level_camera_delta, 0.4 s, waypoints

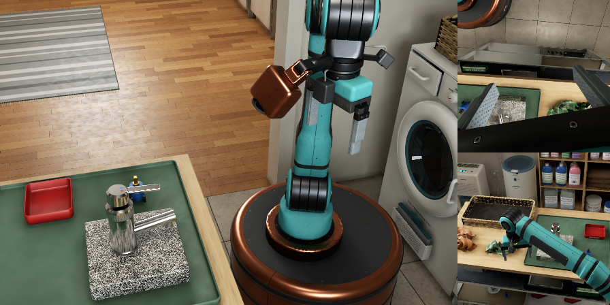R 191 522 824, 0 100 0, 54 0 -84, 103. Camera 1712, 0 57 82, 100 -1 0

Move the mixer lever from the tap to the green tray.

R368518507500511500491
